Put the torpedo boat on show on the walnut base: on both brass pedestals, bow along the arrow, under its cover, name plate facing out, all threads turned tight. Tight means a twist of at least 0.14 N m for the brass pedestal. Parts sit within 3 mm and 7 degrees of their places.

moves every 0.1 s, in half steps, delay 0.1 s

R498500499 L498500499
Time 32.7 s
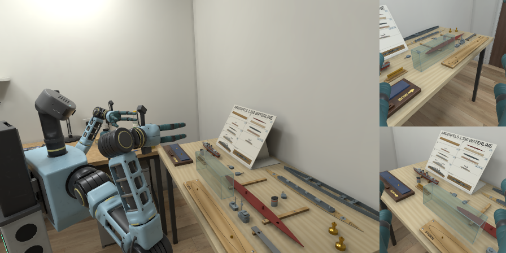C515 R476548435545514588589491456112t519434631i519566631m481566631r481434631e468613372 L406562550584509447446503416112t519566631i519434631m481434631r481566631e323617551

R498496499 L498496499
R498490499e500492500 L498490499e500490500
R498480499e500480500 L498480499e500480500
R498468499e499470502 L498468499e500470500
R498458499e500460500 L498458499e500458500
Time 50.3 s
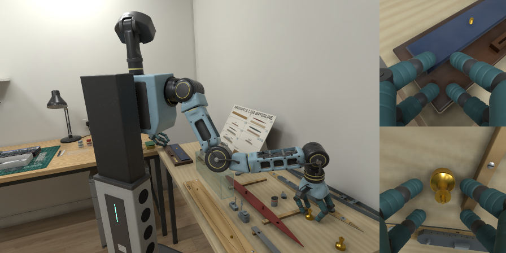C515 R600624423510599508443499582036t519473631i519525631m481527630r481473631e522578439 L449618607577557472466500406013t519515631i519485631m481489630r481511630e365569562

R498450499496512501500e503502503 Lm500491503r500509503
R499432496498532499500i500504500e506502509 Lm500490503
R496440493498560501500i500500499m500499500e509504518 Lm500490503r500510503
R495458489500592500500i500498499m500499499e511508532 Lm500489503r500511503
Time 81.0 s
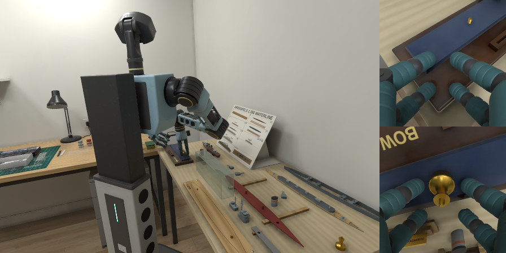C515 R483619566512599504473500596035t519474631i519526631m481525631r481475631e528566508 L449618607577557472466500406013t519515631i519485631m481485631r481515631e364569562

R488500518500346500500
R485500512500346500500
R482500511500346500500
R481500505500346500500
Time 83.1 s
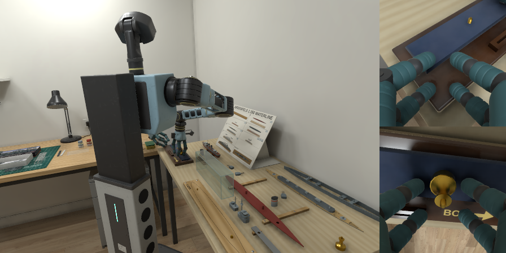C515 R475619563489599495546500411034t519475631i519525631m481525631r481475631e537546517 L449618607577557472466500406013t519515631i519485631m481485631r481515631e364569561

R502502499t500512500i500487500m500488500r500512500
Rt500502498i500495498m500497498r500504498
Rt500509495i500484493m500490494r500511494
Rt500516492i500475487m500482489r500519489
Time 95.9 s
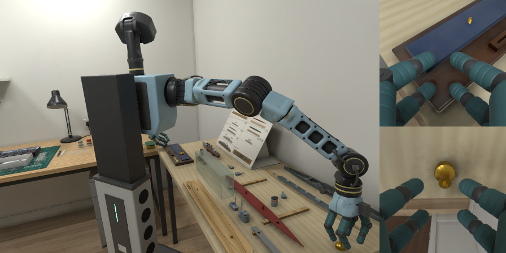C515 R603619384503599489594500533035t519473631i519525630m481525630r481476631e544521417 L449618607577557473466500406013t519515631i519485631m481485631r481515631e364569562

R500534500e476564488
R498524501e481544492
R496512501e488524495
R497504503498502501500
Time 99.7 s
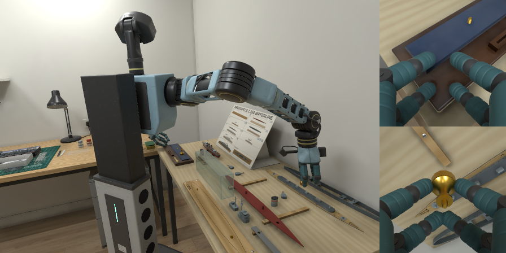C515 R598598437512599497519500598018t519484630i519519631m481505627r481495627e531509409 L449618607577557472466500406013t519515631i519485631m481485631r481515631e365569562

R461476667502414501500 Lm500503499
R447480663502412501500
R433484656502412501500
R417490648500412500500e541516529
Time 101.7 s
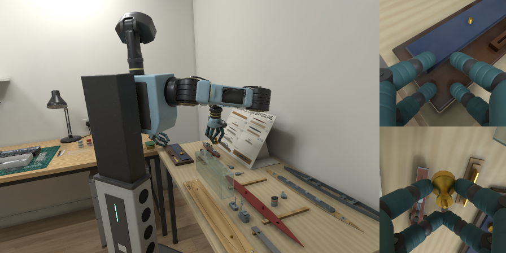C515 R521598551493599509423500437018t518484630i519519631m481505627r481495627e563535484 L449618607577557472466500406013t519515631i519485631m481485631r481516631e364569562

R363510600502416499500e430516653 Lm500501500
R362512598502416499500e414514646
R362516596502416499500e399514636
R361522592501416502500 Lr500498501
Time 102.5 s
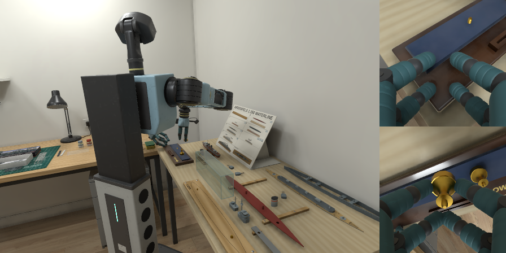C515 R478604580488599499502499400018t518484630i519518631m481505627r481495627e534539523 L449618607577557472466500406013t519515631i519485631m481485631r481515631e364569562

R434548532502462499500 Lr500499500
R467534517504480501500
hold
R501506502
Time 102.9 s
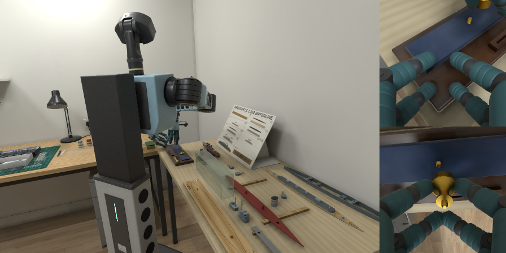C515 R464612587489599496530499405018t518484630i519518631m481505627r481495627e516543530 L449618607577557472466500406013t519515631i519485631m481485631r481515632e364569562

R502502499t500512496i501478491m500492496r500508496
Rt500507498i501485495m500499500r500501500
Ri501485495 Lm500501499
Ri501485495m500498499 Lr500499499
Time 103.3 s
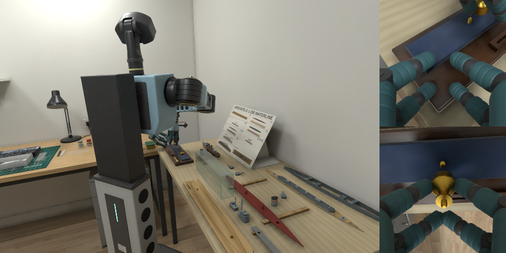C515 R464612587488599497530500405020t518483631i519519631m481506628r481494628e516543530 L449618607577557472466500406013t519515631i519485631m481485631r481515631e364569562

Ri501485495
R503502497
hold
hold
hold
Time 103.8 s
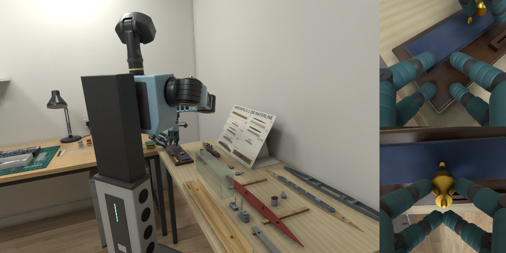C515 R464612587488599497530501405020t518483631i519519631m481507628r481493628e517543529 L449618607577557472466500406013t519515631i519485631m481485631r481515631e364569562

R509512502t500510497i500483494m500495498r500505498
R514524505498500501500t500513495i500478490m500490495r500510495 Lr500498500
R512528505i500477490
R507526504t500515494i500476489m500489494r500511494 Lm500502501r500498501
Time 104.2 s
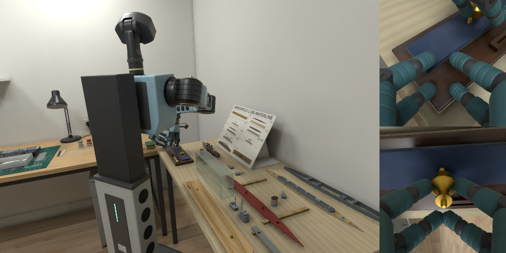C515 R465615587488599496530500405019t518483631i519518631m481506627r481494627e517544529 L449618607577557472466500406013t519515631i519485631m481485631r481515631e364569561

R502520501t500516494i500474488m500487493r500513493
R502518499500508500500t500515495i500476490m500489495r500511495
R502512506502546499500 Lm500501500
R501506512502590499500e506502498
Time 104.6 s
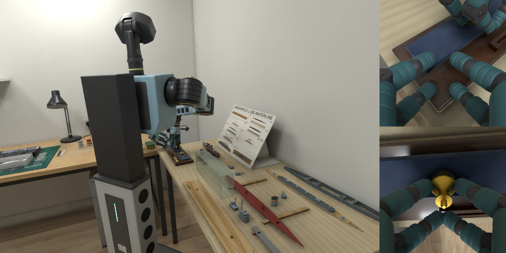C515 R466619588488599497524500403019t518483631i519518631m481506628r481494628e515546529 L449618607577557472466500406013t519515631i519485631m481485632r481515632e364569562

R504502515500624500500t500516494i500474488m500487493r500513493
R506502517500640500500t500519492i500470485m500483490r500517490
R510502516500646500500t500522490i500466482m500479487r500521487 Lr500499499
R514502515500648500500t501525487i500463477m500476483r500524483
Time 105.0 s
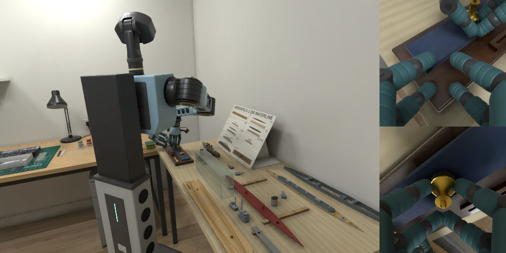C515 R466619591489599504462500407018t518483631i519518631m481505628r481495628e516546528 L449618607577557472466500406013t519515631i519485631m481485632r481515632e364569562

R518502512501648502500t501527486i500459474m500473480r500527480e505508495 Lm500501499
R519502508501646502500t501529483i500456469m500470476r500530476e501506498
R521502503500646500500t500529484
R520502499500646500500
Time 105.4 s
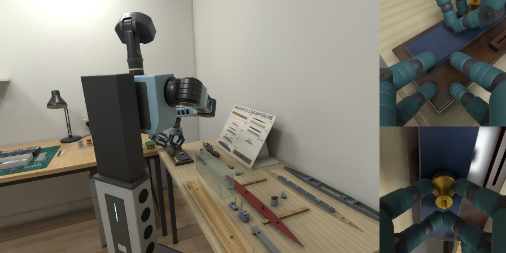C515 R469619593496599512403499475017t519484630i519518631m481505627r481495627e517548528 L449618607577557472466500406013t519515631i519485631m481485631r481515631e364569562

R521502494500648500500 Lr500498500
R520502491502648499500 Lm500501500
R517502487502646499500
R517502485500646500500e481512499
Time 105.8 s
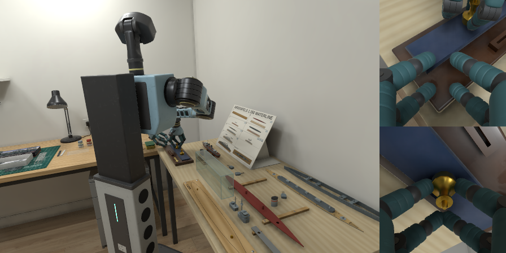C515 R472619593505599511411499546017t519484630i519518631m481505627r481495627e516550527 L449618607577557472466500406013t519515631i519485631m481485631r481515631e364569562

R512502482500646500500e479510499
R509502479500648500500
R505502478499648498500
R501502479500648500500
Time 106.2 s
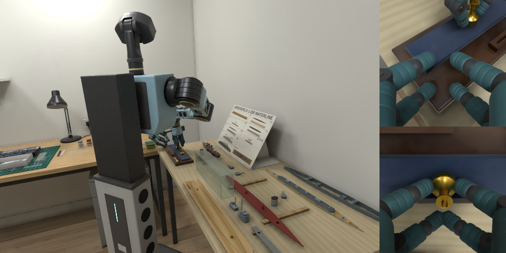C515 R474619589512599503485499599017t519484630i519518631m481505627r481495627e512552526 L449618607577557472466500406013t519515631i519485631m481485631r481515631e365569562

R497502480500646500500
R493502481500646500500
R489502482500646500500e481514497
R486502485500646500500
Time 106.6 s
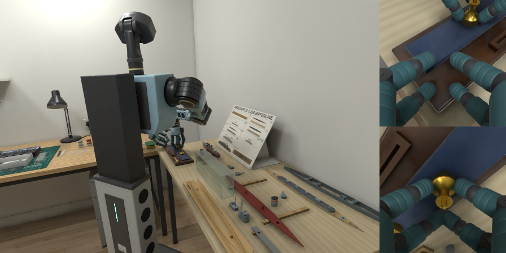C515 R473619586509599493562500578017t519484630i519518631m481505627r481495627e508556525 L449618607577557472466500406013t519515631i519485631m481485631r481515631e365569562

R485502489500646500500 Lm500502501
R483502492498646501500
R483502496498648501500
R482502501498648501500t500522490i500464480m500476484r500524484 Lm500501500
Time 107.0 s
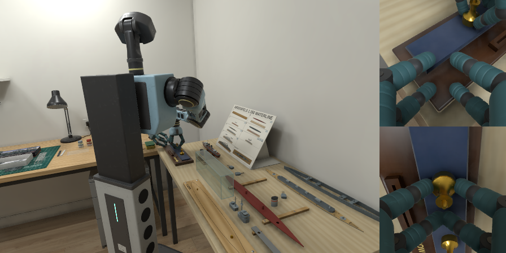C515 R470619585501599488600500507017t519484630i519518631m481505627r481495627e505559524 L449618607578557472466500406013t519515631i519485631m481485632r481515631e364569561

R483502505500646500500t500508497i500487495m500491495r500509495e489518488
R485502506500638500500t500499500i500501500m500501500r500499500e493518487
R491502506500600500500t500497500i500503500m500503500r500497500
R497502503500556500500t500496500i500505500m500505500r500495500
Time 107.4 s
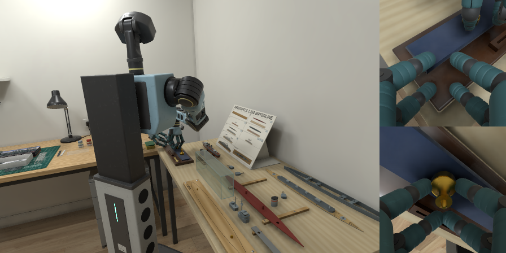C515 R467619586492599491577500436022t519481630i519520631m481507628r481493628e504562522 L449618607578557472466500406013t519515631i519485631m481485631r481515631e364569561

R500502500500522500500t500491500i500508500m500514502r500486502
Rt500491500m500515503r500485503
Rt500496501i500502500m500513503r500487503
Rm500508502r500492502
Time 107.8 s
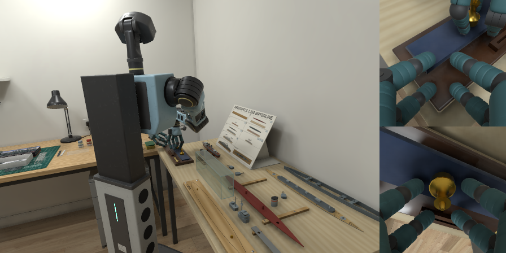C515 R467619586492599491570500429038t519473631i519527631m481521630r481479630e504562521 L449618607577557472466500406013t519515631i519485631m481485631r481515631e364569561

R503498497500472500500 Lm500500499r500497499
R509498494500426500500t500501500
R516496492500382500500r500498500
R520496491498356501500m500501500
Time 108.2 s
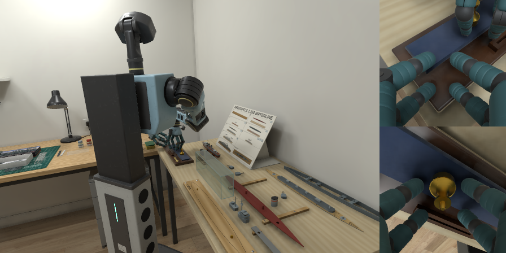C515 R467619585494599490584500446036t519474631i519526631m481524631r481476631e504562522 L449618607577557472466500406013t519515631i519485631m481485631r481515631e364569561

R524496496498348501500 Lm500501500
R523498500498346501500e515472517
R522498505500344500500 Lr500498500
R521500509500344500500
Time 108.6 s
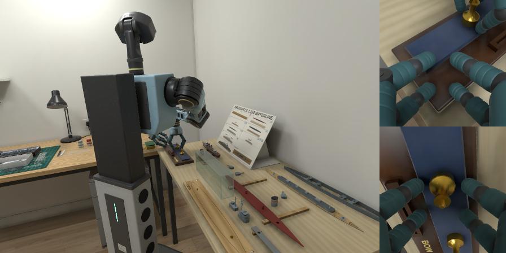C515 R472619585505599489592499539035t519474631i519526631m481525631r481474631e506557525 L449618607577557472466500406013t519515631i519485631m481485631r481515631e365569562

R518500512499344502500
R515500517498344501500
R509500518498344501500
R503498520500344500500e520478507
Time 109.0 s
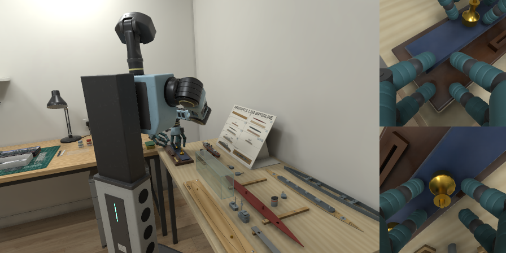C515 R474619587511599495538500593035t519474631i519526631m481525631r481474631e508555526 L449618607577557472466500406013t519515631i519485631m481485631r481515631e364569562

R499498519500344500500e522478507 Lm500502501
R495498520500346500500e522478507
R492500519500346500500e520482505 Lr500498500
R486500516498346501500e517484504
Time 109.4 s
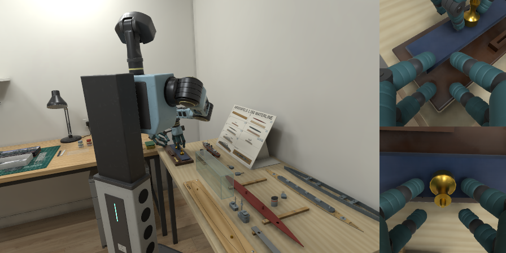C515 R474619592510599507442500582035t519474631i519526631m481525631r481474631e513551527 L449618608577557472466500406013t519515631i519485631m481485631r481515631e364569561

R484500510498344501500e516486504
R481500507500344500500e515488502
R480500503501344502500e515488500
R479500497501344502500e511490501 Lm500500499
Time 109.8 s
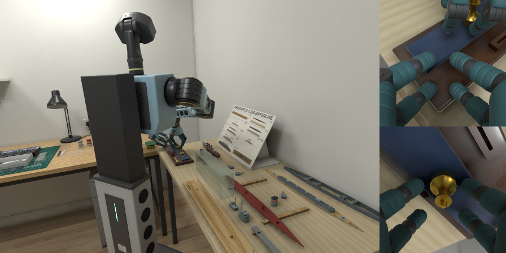C515 R470619593501599512400500507035t519474631i519526631m481525631r481474631e515548528 L449618608577557472466500406013t519515631i519485631m481486632r481515631e364569561

R480502493501344502500e509490502
R480502489500344500500 Lr500497499
R486502485500344500500t500512500i500488500m500488500r500512500
R487500483500344500500 Lm500501500
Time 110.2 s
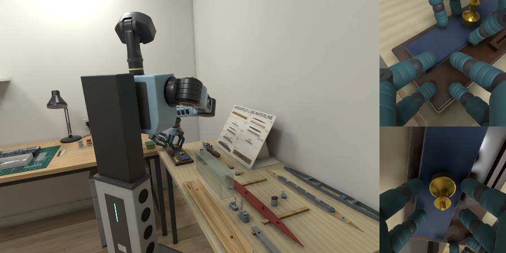C515 R467619592491599508432500427031t519477631i519524631m481523631r481476631e516547528 L449618607577557472466500406013t519515631i519485631m481485631r481515631e364569561

R495500487501398502500t500513500i500488500m500488500r500512500
R499500498501492502500t500505497i500493497m500493497r500507497
R506500509500580500500t500516491i500475487m500479488r500521488
R512502513500632500500t500525484i500461474m500467476r500532477e501504498
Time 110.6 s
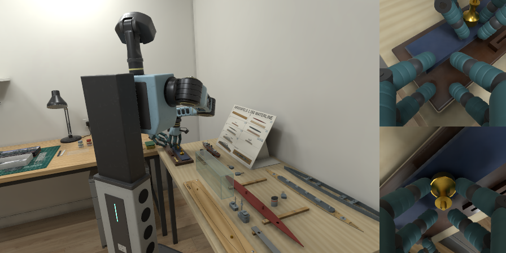C515 R466619591489599505453500412018t519483631i519518631m481509628r481491628e516547528 L449618607577557472466500406013t519515631i519485631m481485631r481515631e364569562

R516500512500650500500t500528484i500459472m500469477r500531477e501504498 Lr500498500
R519498510500656500500t500529484i500458471m500472479e499504498
R522498507500656500500e495508497
R523498502502656499500e491510498
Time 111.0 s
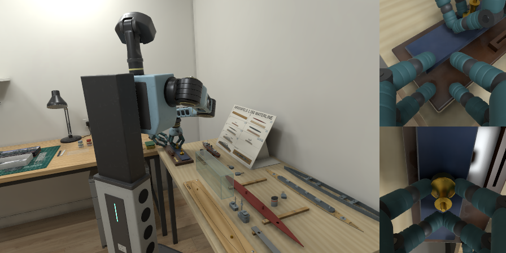C515 R469619593497599511402499479017t519484630i519517631m481504626r481495626e516548528 L449618607577557472466500406013t519515631i519485631m481485631r481515631e364569562

R522498496502656499500e487512497
R521498493500656500500e485512498
R519498487500656500500e481514499
R516498483500656500500e479514499
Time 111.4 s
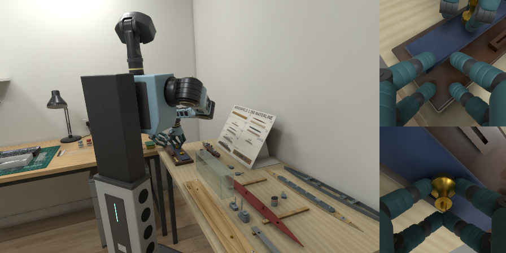C515 R473619592507599510422499563017t519484630i519517631m481504626r481495626e514550527 L449618607577557472466500406013t519515631i519485631m481485631r481515631e364569561

R513498480500656500500e477516500
R509498479500658500500e477514498
R504498476500656500500 Lm500502501
R500498477500656500500
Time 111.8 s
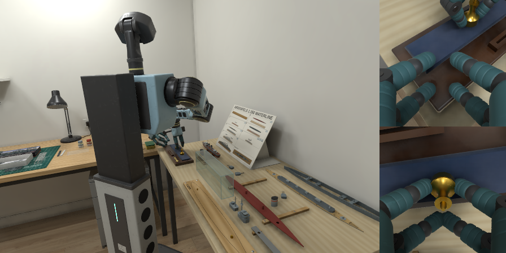C515 R474619589512599501500499600017t519484630i519517631m481504626r481495626e511553526 L449618607577557472466500406013t519515631i519485631m481485631r481515631e365569562

R494498479500656500500
R491498480498656501500 Lm500501500r500498499
R487498483498656501500e480516495
R484498486498656501500e484516494
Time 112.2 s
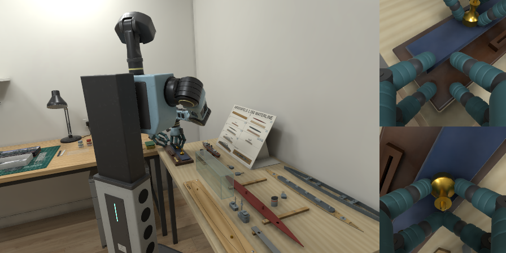C515 R473619586508599491578500563017t519484630i519517631m481504626r481495626e507556525 L449618608578557472466500406013t519515631i519485631m481486631r481516631e364569561

R481498490500656500500e487516491
R480498495500656500500e487520489
R479498499500656500500t500515494i500476488m500485491r500515491e488522487
R481498505500656500500t501500500i500499500m500501500r500501500e488524485 Lr500497499
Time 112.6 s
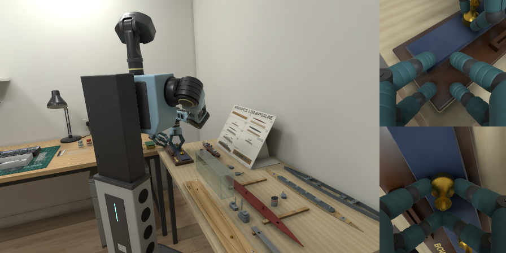C515 R469619585498599488598499480017t519483630i519517631m481505626r481495626e505559523 L449618608578557472466500406013t519515631i519485631m481486631r481516631e364569561

R485500506501630502500t500498500i500502500m500502500r500498500e490522486 Lm500500499
R491500504501584502500t500497500i500504500m500504500r500496500
Rt499494500i500507500m500511502r500489502
Rt499492500i500508500m500514503r500487503
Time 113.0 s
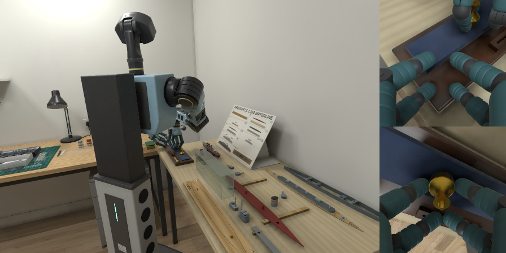C515 R467619586491599491571500429026t519478630i519520631m481510627r481490627e504562521 L449618607577557472466500406013t519515631i519485631m481485631r481515631e364569561

Ri500508500m500513503r500487503
Rt500499501i500507500m500510503r500490503 Lm500501501
hold
Rt500500501i500501500m500502501r500497501
